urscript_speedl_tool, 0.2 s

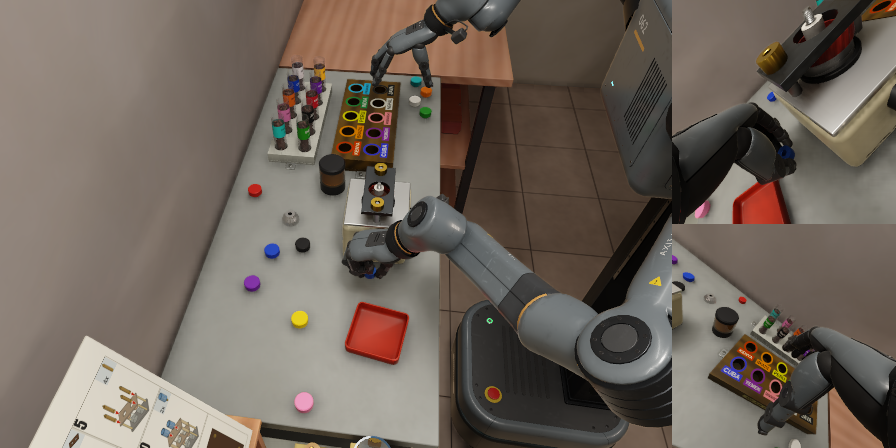R 136 645 968, -1 100 0, -99 -1 17, 96, tips 17 -13 122, 29 106 123, 6 107 125, -18 107 121. L 50 787 551, 1 100 0, 94 -1 -35, 16, tips 16 -29 123, 25 -62 125, 6 -62 125, -14 -42 56. Base. Camera 1642, -2 76 65, 100 2 0

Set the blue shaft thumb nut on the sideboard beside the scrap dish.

speedl(in_tool([0.000, 0.000, 0.000, 0.00, 0.00, 0.00]), a=5) # right
rq_move(0) # right
set_thumb([0.000, 0.000, 0.000]) # right
set_index([0.000, 0.000, 0.000]) # right
set_middle([0.000, 0.000, 0.000]) # right
set_ring([0.000, 0.000, 0.000]) # right
speedl(in_tool([-0.005, -0.001, 0.131, 0.00, -0.01, 0.03]), a=5) # left
rq_move(252) # left
set_thumb([0.000, 0.000, 0.000]) # left
set_index([0.000, 0.000, 0.000]) # left
set_middle([0.000, 0.000, 0.000]) # left
set_ring([0.000, 0.000, 0.000]) # left
set_base([0.000, 0.000, 0.00])
